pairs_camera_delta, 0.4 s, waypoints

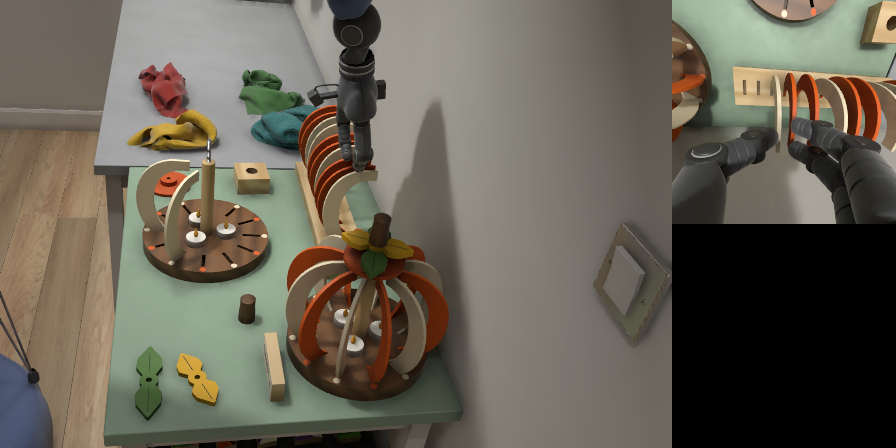R 39 -126 1272, 2 72 69, -19 -68 71, 12, tips 0 -18 176, 15 17 178, -15 16 178. Base. Camera 830, 13 -81 -57

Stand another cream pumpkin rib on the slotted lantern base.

position x=+4 y=+43 z=+0 grip=+1 thumb thumb_x=+0 thumb_y=+0 thumb_z=+0 index index_x=+0 index_y=+0 index_z=+0 middle middle_x=+0 middle_y=+0 middle_z=+0 | base forward=+0 left=+0 turn_left=+0.0
